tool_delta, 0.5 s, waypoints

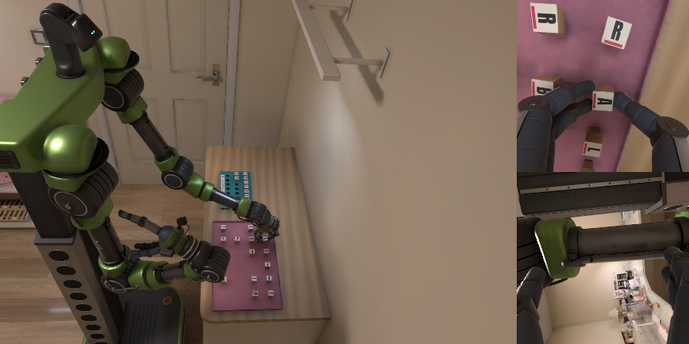R -257 829 601, -97 11 22, 10 99 -3, 126, tips 0 -75 146, 12 74 147, -12 74 147. L 162 1372 1006, -4 99 12, 99 1 17, 17, tips 0 18 144, 12 -17 146, -12 -16 146. Base. Camera 1410, 7 69 72, 100 -10 0

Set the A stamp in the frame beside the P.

R500500500 L522504455485499494485t500490496i500508497m500508497 B500500500
